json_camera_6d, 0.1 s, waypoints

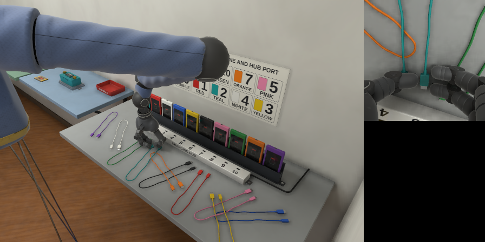R -142 117 1286, 11 79 60, -90 -17 39, 18, tips 0 -21 159, 15 19 160, -15 19 160. Base. Camera 1661, 1 -84 -54
{"arm": {"position": [-0.142, 0.117, 1.286], "rotation": [-0.415, 0.586, -0.696, -0.903, -0.174, 0.392], "gripper": 0.018, "thumb": [0.000, -0.021, 0.159], "index": [0.015, 0.019, 0.160], "middle": [-0.015, 0.019, 0.160]}, "base": [0.000, 0.000, 0.000]}

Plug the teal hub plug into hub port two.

{"arm": {"position": [-0.142, 0.121, 1.288], "rotation": [-0.415, 0.586, -0.696, -0.903, -0.174, 0.393], "gripper": 0.018, "thumb": [0.000, -0.021, 0.159], "index": [0.015, 0.019, 0.161], "middle": [-0.015, 0.019, 0.161]}, "base": [0.001, 0.000, 0.000]}
